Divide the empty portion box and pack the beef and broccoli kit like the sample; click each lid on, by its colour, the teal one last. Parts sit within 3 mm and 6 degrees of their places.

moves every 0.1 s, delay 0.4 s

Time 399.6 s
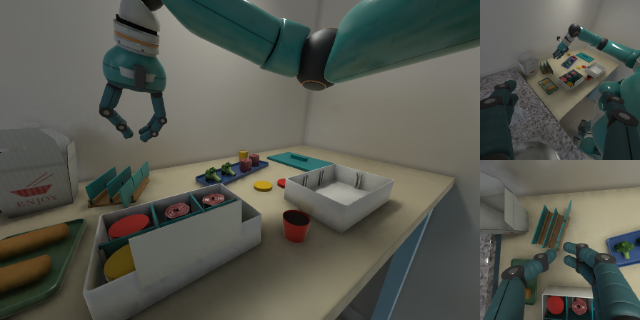C517 R443509339472592527585511551010t500486645i512513646m488513646e529476334 L419448208523544587597490479126t500575645i512426647m488426647e417477108 E454517

R487518508500511496500
R491517505500507497500
R495513503500504498500
R498507502
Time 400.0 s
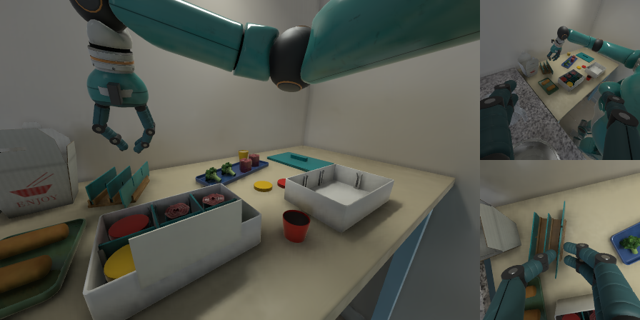C517 R437517344486595529594504534010t500486645i512513646m488513646e516477329 L419448208523544587597490479126t500575645i512426647m488426647e417477108 E454517

hold
hold
hold
R502507501e503500502
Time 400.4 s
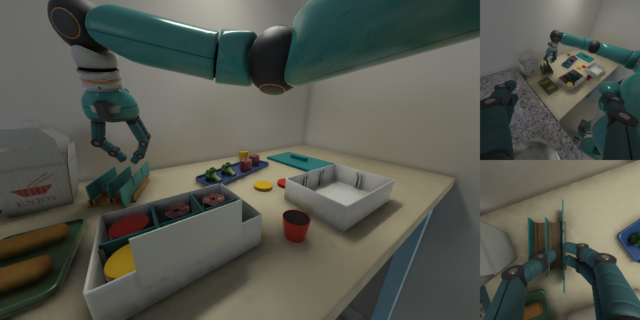C517 R434523346493595530597500524010t500486645i512513646m488513646e511479326 L419448208523544587597490479126t500575645i512426647m488426647e417477108 E454517

R504514503500501500500
R504519504499502500500
R503520504
R502518502
R501514500
